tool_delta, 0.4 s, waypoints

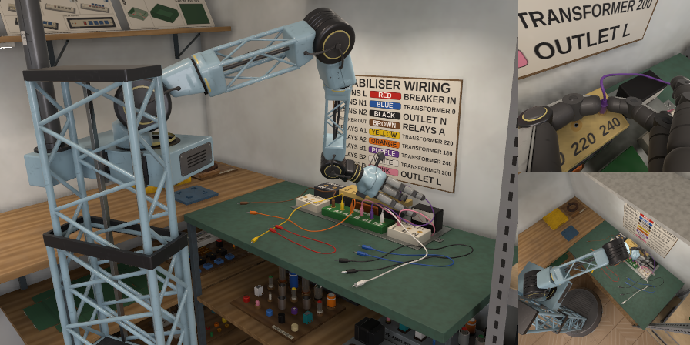R 464 570 1537, 87 49 10, 13 -3 -99, 5, tips 0 -15 156, 30 103 173, 0 13 159, -30 101 174. Camera 1505, -1 29 96, 100 5 0

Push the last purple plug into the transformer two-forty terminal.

R492500504500500500495t500513493i500494503m500477485r500496502
